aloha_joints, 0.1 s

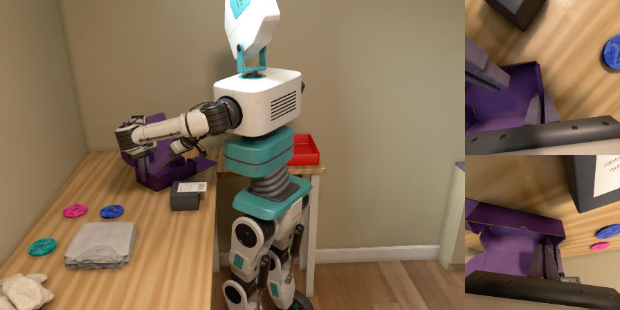R joints 43 -2 -77 102 0 -93 78, 455 129 108, 69 19 -69, -13 98 14, 5. L joints 74 33 -88 80 78 -81 43, 522 184 42, 0 0 -100, 10 100 0, 9. Torso joints 401. Base. Camera -810 1212 873, 58 -71 -41, -79 -62 -4
[1.296, 0.570, -1.544, 1.401, 1.360, -1.417, 0.748, 0.07, 0.756, -0.043, -1.350, 1.775, 0.004, -1.625, 1.354, 0.04, 0.401, 0.000, 0.000, 0.000]

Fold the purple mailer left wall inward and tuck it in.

[1.295, 0.570, -1.543, 1.402, 1.361, -1.415, 0.748, 0.05, 0.751, -0.180, -1.374, 1.595, -0.058, -1.584, 1.416, 0.04, 0.401, 0.000, 0.000, 0.000]
